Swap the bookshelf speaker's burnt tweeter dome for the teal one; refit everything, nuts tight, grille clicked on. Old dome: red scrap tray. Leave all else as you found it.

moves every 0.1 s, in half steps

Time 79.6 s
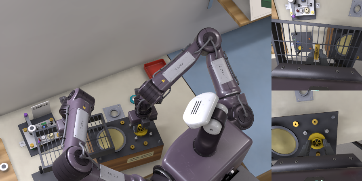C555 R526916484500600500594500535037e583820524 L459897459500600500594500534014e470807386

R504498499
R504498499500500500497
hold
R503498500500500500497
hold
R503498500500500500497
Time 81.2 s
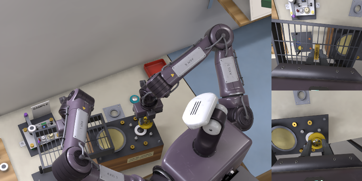C555 R533905488500600500594500535032e594812523 L459898459500600500594500534014e470807386

R584500559e596514524
R586504560500500500500e601522520
R583508557e600528516
R580522554e591538512
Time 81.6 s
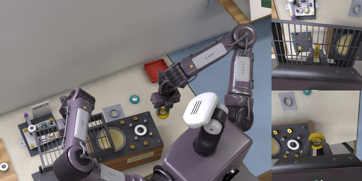C555 R551906501500600499594500535032e618817528 L459897459500600500594500534014e470807387

R575540548e577546509
R559564539e552550510
R541582528e527554516
R525592516
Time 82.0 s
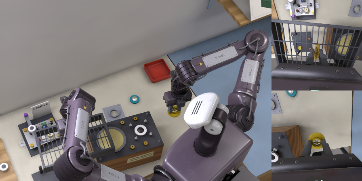C555 R564920510500600499594500535032e631829530 L460897459500600500594500534014e470807387

R511598506
R503600500e473554521
R502596496e480570520
R503582497e485564513
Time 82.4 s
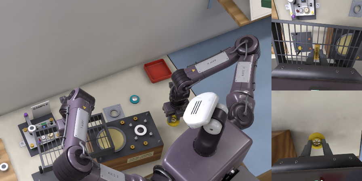C555 R565943511501600500594499535032e627841534 L459898459500600500594500534014e470807387

R501564499e488550508
R500540497e491530505
R500522497501500501508e494520502
hold
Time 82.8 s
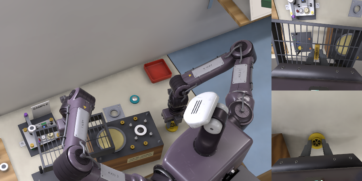C555 R565953511500600500594500535032e626849535 L460897459500600500594500534014e470807387

hold
R501500499
hold
hold
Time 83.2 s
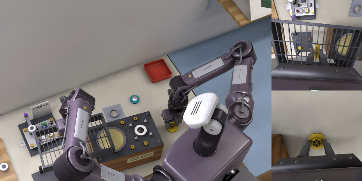C555 R565954512500600500594500535040e626850535 L459897459500600500594500534014e470808387

hold
hold
R500498497
R499498496
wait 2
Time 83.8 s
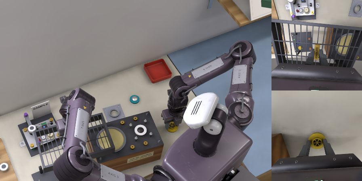C555 R565954511500600500594500535040e626850535 L459897459500600500594500534014e470808387

hold
R501486499
R501470499
R501446499
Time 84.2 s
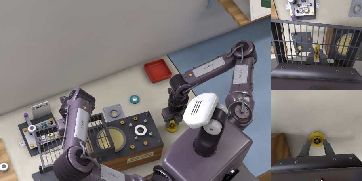C555 R565949511500600500594500535040e627848535 L459897459500600500594500534014e470808387

R500424497
R498410494
R492404491e500452494
R481406485e481428493
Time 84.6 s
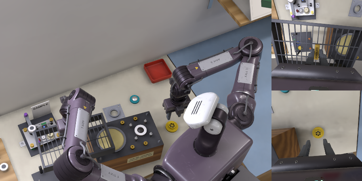C555 R563929510500600500594500535040e630841533 L460897459500600500594500534014e470807387

R470412476499500499513e465422491
R458420465e448420487
R447432459e436430488
R436448452e420436483
